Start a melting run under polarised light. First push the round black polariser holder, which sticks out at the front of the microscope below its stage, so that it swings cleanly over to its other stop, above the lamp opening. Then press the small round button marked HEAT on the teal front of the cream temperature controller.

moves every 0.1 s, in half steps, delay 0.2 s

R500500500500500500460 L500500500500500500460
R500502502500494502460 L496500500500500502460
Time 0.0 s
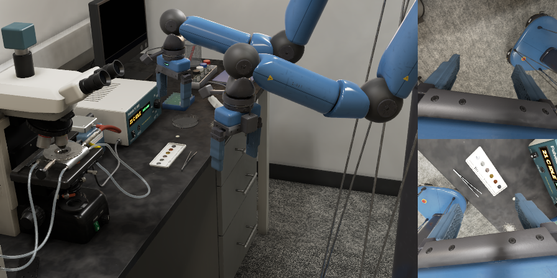C526 R468685687495600500432496573094e549645679 L509673567493600501575505566094e588642574

R498504504503486506460 L490502499503500506460
R495512509507472509500 L478508498507500511500
R494518515512458515460 L466512498512500517460
R490522519516446518460 L451514497517498524460
R488524521520440518460 L437518497521496530460
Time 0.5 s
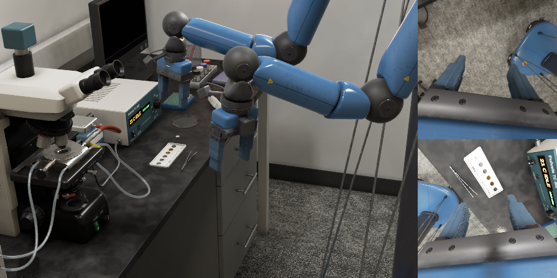C526 R467688689487599503419488557054e553646679 L504675566485599506574508566061e588642573

R486524522522440518460 L431520495524494534460
R484524522526442517500 L429518494524490536468
R484524522528442515500 L429518494526484533500
R482524522530440513500 L429518494526480533500
R480522524534442512500 L431516493526478533500
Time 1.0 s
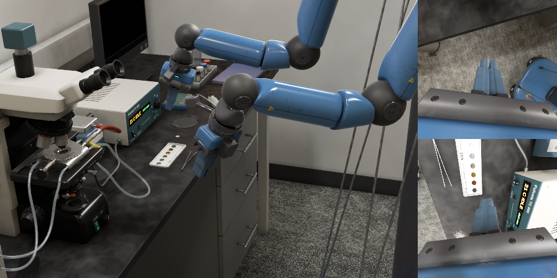C526 R463695695467594512406467501000e561649678 L485680565456586524565513575000e588641569

R480520524536444512500 L433516491524476532500
R480522524537444510500 L432516489523472528500
R478522524539446508500 L434514489523468528500
R476522523539448508500 L438514489521466526500
R474520523541448508500 L440514488518466522500
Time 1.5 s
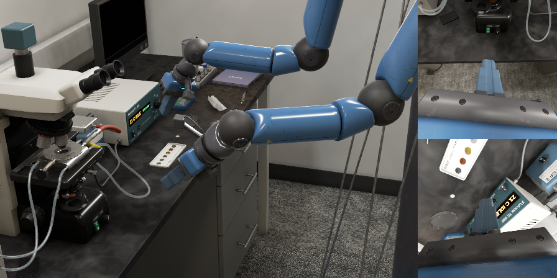C526 R458701702450584520425469442000e566649678 L467685562428564526541509591000e586640568

R475520525543450505500 L447512490516468520500
R476518523543454505500 L457512491512470517500
R482514518535464504500 L469508493507478511500
R487510511523476504500 L481504494505486506500
R493504507512488503500 L490500497504492504500
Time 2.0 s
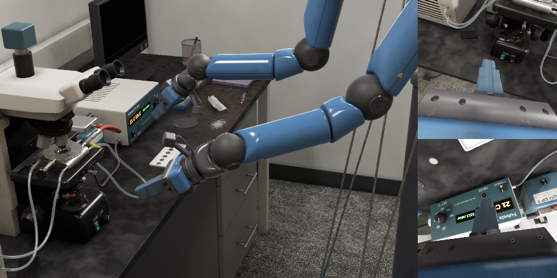C526 R451707708436573524460495409000e566649679 L454688560413549512514501599000e580637568

hold
L500500500
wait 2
R500498500
hold
Re500506500 Le504510502
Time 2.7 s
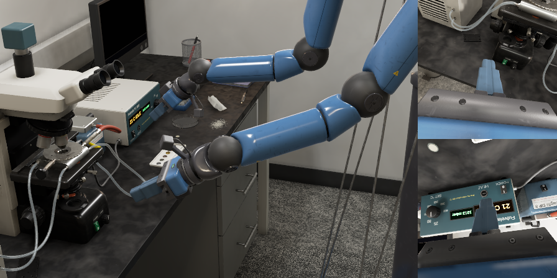C526 R450707708434571525465500406000e566649679 L452689559412547510511500599000e578636569

hold
Re502514500 Le506518501
Re504518500 L500498500e506522501
Re504522500 Le508526501
Re502522500 L500496500e506526501
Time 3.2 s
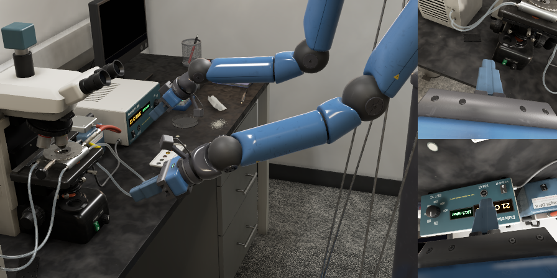C526 R450707708434571525465500406000e566652679 L452689559412547510511500599000e579639569

Re502524500 Le506528501
R500498500e502526500 Le506530501
Re502530500 Le506534501
Re502532500 Le506536501
Re502534500 Le504538502
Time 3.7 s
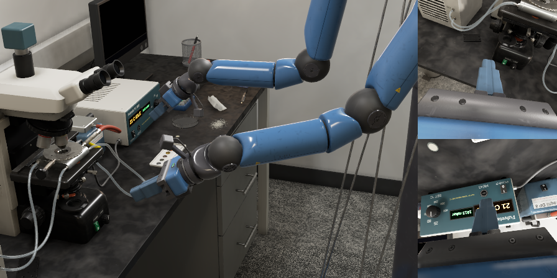C526 R450707708434571525465500406000e567659679 L452688559412547510511500599000e581647569

Re500536500 Le504538502
R500498500e500538500 Le502540502
Re498540500 Le502540500
Re496540500 Le500540500
Re496540500 L500498500e500540500
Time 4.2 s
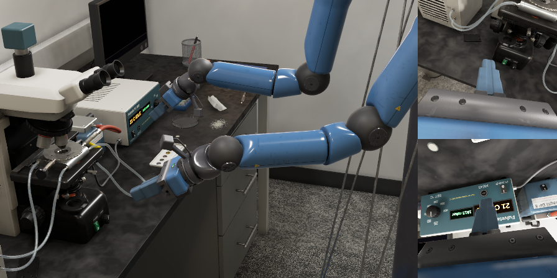C526 R450707708434571525465500406000e567670679 L452688559412547510511500599000e582658569

Re494540501 Le498540500
Re494540501 Le498540500
Re492540501 Le496538500
Re492538501 Le496538498
Re490538501 Le494536499
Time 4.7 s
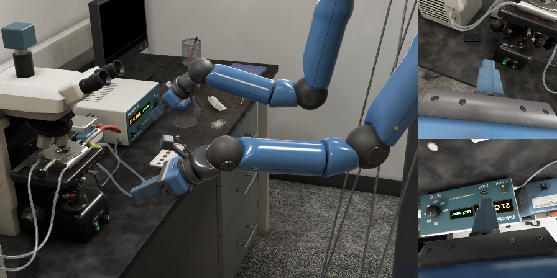C526 R450707708434571525465500406000e566681679 L452688559412547510511500599000e582669569

Re490538501 Le494536499
Re488538503 Le494536499
Re486538503 Le492536499
Re486538503 Le492536499
Re484538504 Le490534499
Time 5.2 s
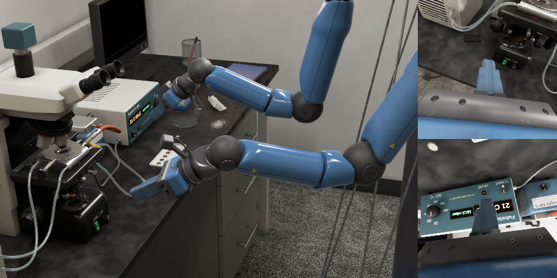C526 R450707708434571525465500407000e563691679 L452688559412547510511500599000e580679569

Re484538504 Le490534499
Re482536504 Le490534497
Re482536504 Le488532497
Re480536504 Le488532497
Re480536504 Le488532497
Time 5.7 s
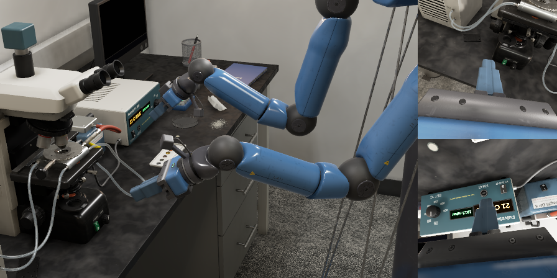C526 R450707708434571525465500406000e559702680 L452688559412547510511500599000e577689568

Re480534504 Le488532497
R500500500e478534504 L500500500e486530498
Re478534504 Le486530498
Re478530504 Le486526498
Re482524504 Le490522499
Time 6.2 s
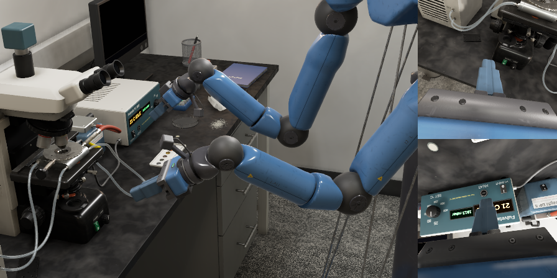C526 R450707708434571525465500406000e553711681 L452688559412547510511500599000e574698568

Re484520504 Le490518499
Re486518503 Le492516499
Re488514501 Le494514499
R500502500e490512501 Le494512499
Re492510501 L500502500
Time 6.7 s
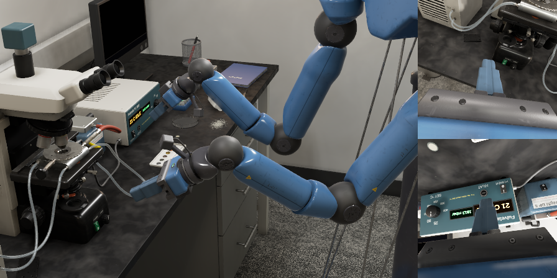C526 R450707708434571525465500406000e549717682 L452688559412547510511500599000e571702567

hold
Re496506500 Le498506500
hold
hold
hold
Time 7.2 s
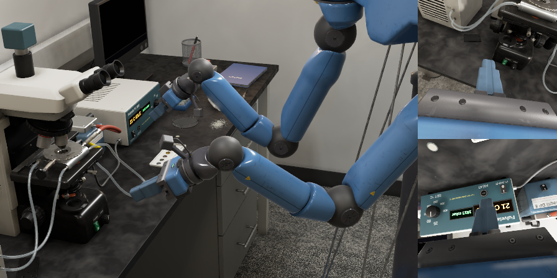C526 R450707708434571525465500406000e547719682 L452689559412547510511500599000e570704567

hold
L488508505500500502500
L471516509498498504500
L447526516499496508500
L428536522501494512500
L416544525501494512500
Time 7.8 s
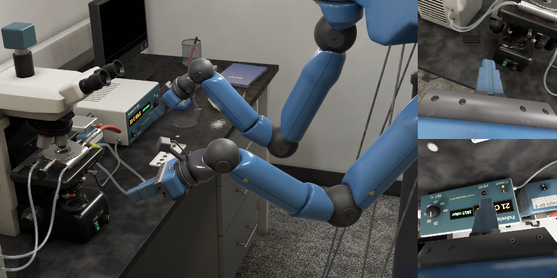C526 R450707708434571525465500406000e547719682 L448691561411545509510500600000e568703568

L414544525501494512500
L426536522499496512500
L439530515499496508500
L445522508500498504500
L450518505
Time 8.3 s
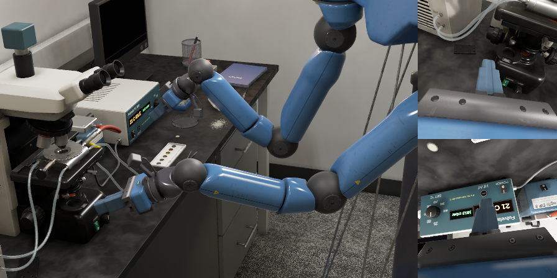C526 R450707708434571525465500407000e547719682 L426702567407536505505501600000e558694572

L458514502
L468510501
L484504500
hold
hold
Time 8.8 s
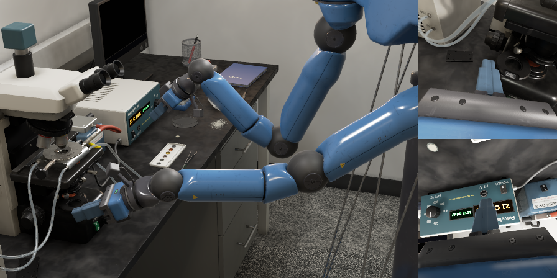C526 R450707708434571525465500406000e547719682 L415707568406535504505500600000e549681572

hold
L500500500
L496500502
L495496507500500502500
L497496510
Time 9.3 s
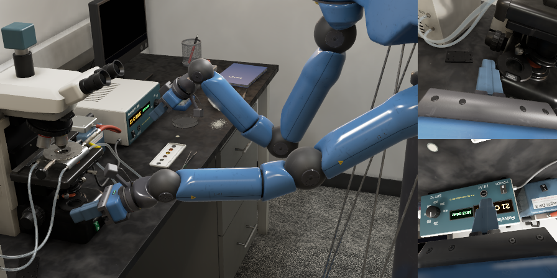C526 R450707708434571525465500406000e547719682 L414707568406535504505500600000e549680572

L503498512
L510500515500504500500
L514500521500506500500
L517500528500508500500
L516500533500508500500
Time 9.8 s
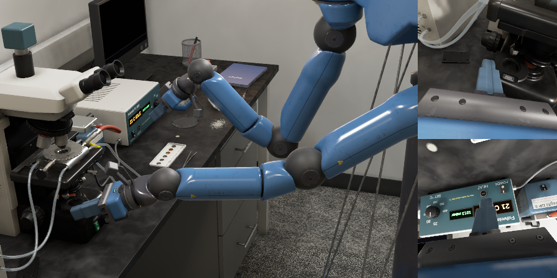C526 R450707708434571525465500406000e547719682 L415706571406534506506500600000e550683573

L512500533500508500500
R500500500 L508500535500510500500
L504500538500510500500
L500500538500510500500
L496500537500510500500
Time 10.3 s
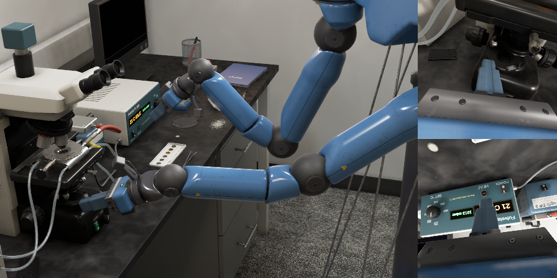C526 R450707708434571525465500407000e548719682 L418706580407534514514500599000e553687576

L493500531500508500500
L493498525500506500500
L492498519500506500500
L494500517
L495500513500504500500
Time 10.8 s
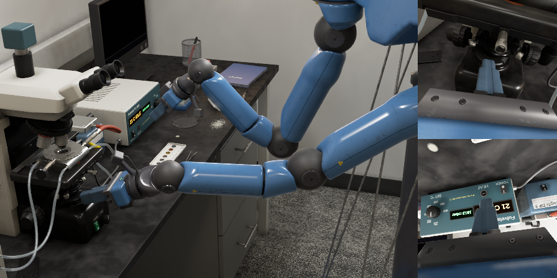C526 R450707708434571525465500406000e548719682 L417706588408534520522500598000e551684577

L497500508
hold
hold
L496500504
hold
hold
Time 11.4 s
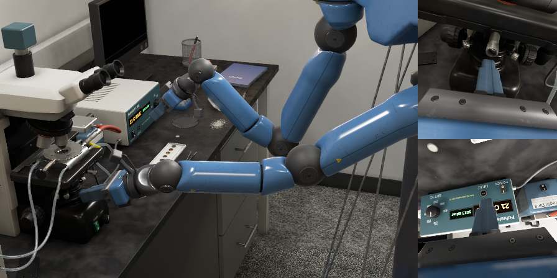C526 R450707708434571525465500406000e548719682 L416706590408534522523500597000e550682578

R494510503 L504498502
R491522507500498500500 L514494500500500500540
R486538516500496498500 L529488493500500500540
R482548520 L545478487500500500540
R480548520502498500500 L559472486500500500540
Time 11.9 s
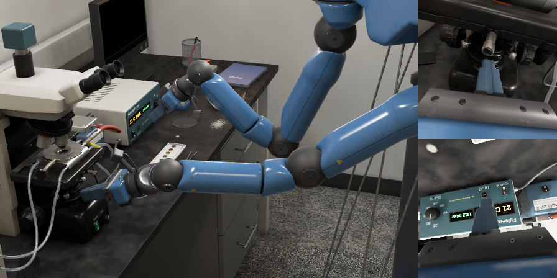C526 R448711710434571524465500406000e549719683 L418705590408534522523500597000e553688578

R480542516502496500500 L565466485500500500540
R477528515500498500500 L567462483500500500540
R475512513 L563462483502500500540
R479502508 L555464486500500500540
R486500503 L547470489500500500539
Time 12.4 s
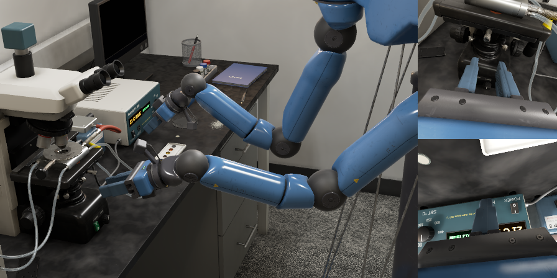C526 R442721714434571523467500405000e548719684 L435697586409534522523500597048e566702576

R490500503 L533478492
R492498503 L520486496
L508494497
hold
hold
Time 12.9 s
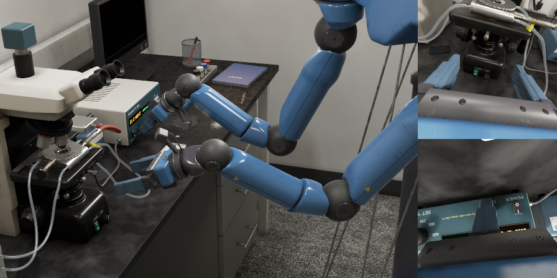C526 R440722715434571523467500405000e546718685 L445690584408534522523500597094e570705575

hold
hold
hold
hold
L496500502
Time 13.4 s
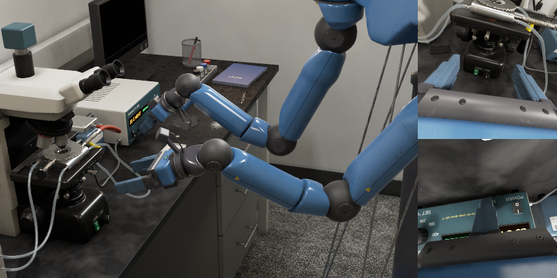C526 R440722715434572523467500405000e546718685 L445691583408534522523500597094e570705575

hold
hold
hold
R502498498
R513494495500500504540
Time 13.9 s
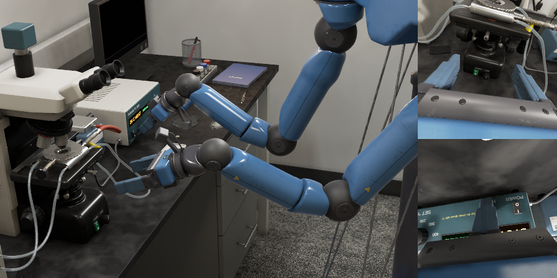C526 R440722715434572523467500405000e546718685 L444691584409534522523500597094e570705575

R535488486500500504540
R556480480500500502540
R566464477500500500540
R566452477500500500540
R560452479500500500540
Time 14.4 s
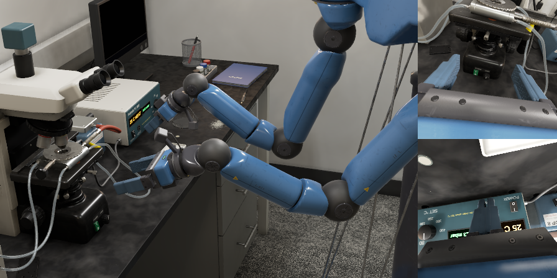C526 R449718712433570523467500405018e554721682 L444691584409534522523500597094e570705575

R550458483500500500540
R537470488500500500540
R523482493
R512492497
hold
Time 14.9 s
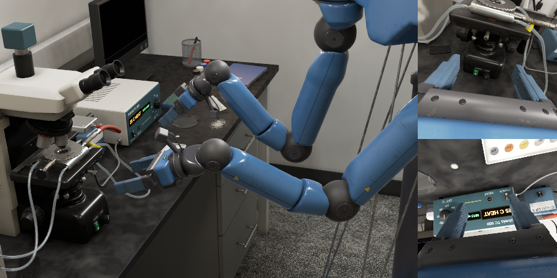C526 R462707707432570523467500405090e558722681 L444691584409534522523500597094e570705575

hold
hold
hold
hold
hold
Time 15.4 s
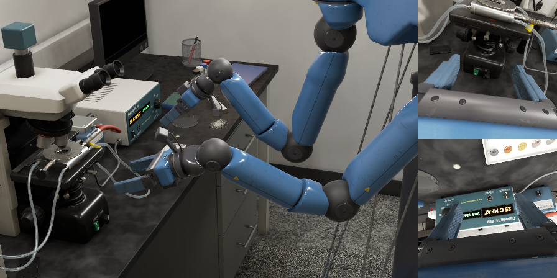C526 R463707707432570523467500405094e558722681 L444691584409534522523500597094e570705575

hold
hold
hold
hold
hold
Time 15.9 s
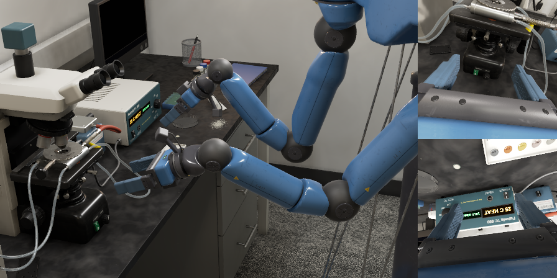C526 R463707707432570523467500405094e558722681 L444691584409534522523500597094e570705575

done
